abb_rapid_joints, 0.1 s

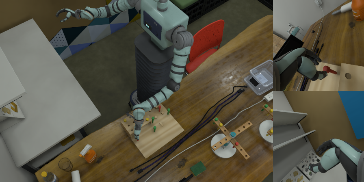R joints 24 44 0 121 134 99 -88, 525 -428 579, 97 -4 -23, -1 -99 15, 42, tips 13 12 104, 18 67 105, 3 67 105. L joints 22 23 -8 66 16 -78 86, 511 407 127, 0 -1 -100, -63 -78 0, 30, tips 13 -18 104, 17 -61 105, 3 -61 105. Torso joints 426. Base. Camera 849 931 1809, -28 -41 -87, -80 60 -3
T_ROB_R: MoveAbsJ [23.8,44.1,0.0,120.5,134.4,98.9,-87.9], vmax, fine, tool0;
T_ROB_R: g_MoveTo 42.1;
T_ROB_R: Set_thumb [12.8,12.1,104.3];
T_ROB_R: Set_index [17.5,66.5,105.1];
T_ROB_R: Set_middle [3.5,67.2,104.8];
T_ROB_L: MoveAbsJ [21.9,23.4,-8.1,66.1,15.7,-78.0,85.5], vmax, fine, tool0;
T_ROB_L: g_MoveTo 30.4;
T_ROB_L: Set_thumb [12.9,-18.1,104.2];
T_ROB_L: Set_index [17.4,-61.3,105.0];
T_ROB_L: Set_middle [3.3,-61.0,105.1];
Set_torso [426.2];
Set_base [0.0,0.0,0.0];

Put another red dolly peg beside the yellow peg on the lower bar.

T_ROB_R: g_MoveTo 42.4;
T_ROB_R: Set_index [17.5,66.3,105.0];
T_ROB_R: Set_middle [3.4,67.0,104.7];
T_ROB_L: MoveAbsJ [22.3,23.3,-8.6,64.5,15.0,-76.6,85.6], vmax, fine, tool0;
T_ROB_L: g_MoveTo 30.8;
T_ROB_L: Set_thumb [12.5,-17.8,104.3];
T_ROB_L: Set_index [17.4,-61.5,105.0];
T_ROB_L: Set_middle [3.3,-61.1,105.3];
Set_base [0.0,0.1,0.0];
